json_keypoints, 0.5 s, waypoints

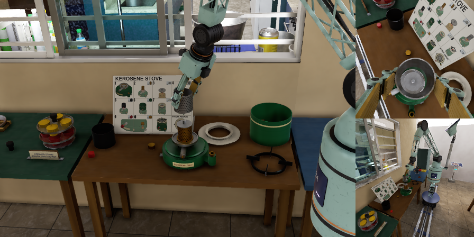R 621 -426 299, 33 -24 -91, -58 -81 0, 82. Base. Camera 439 1021 1041, 13 -86 -50, -99 -12 -5
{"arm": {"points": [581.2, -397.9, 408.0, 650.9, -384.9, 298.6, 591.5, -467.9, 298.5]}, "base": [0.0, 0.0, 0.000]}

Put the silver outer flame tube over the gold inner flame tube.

{"arm": {"points": [581.8, -397.5, 317.0, 650.2, -385.5, 207.3, 592.3, -466.2, 207.3]}, "base": [0.1, 0.0, 0.000]}
